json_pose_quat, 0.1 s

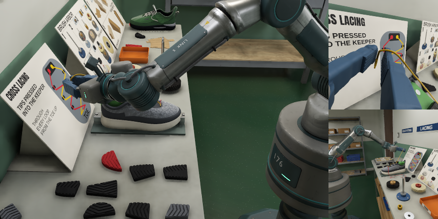R 806 -189 1068, 53 -81 -24, -84 -55 0, 13. Base. Camera 849 650 1502, -29 -79 -54, -94 34 2
{"arm": {"position": [0.806, -0.189, 1.068], "rotation": [0.292, 0.693, -0.374, 0.542], "gripper": 0.013}, "base": [0.000, 0.000, 0.000]}

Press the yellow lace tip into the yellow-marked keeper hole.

{"arm": {"position": [0.806, -0.191, 1.069], "rotation": [0.318, 0.664, -0.377, 0.562]}}
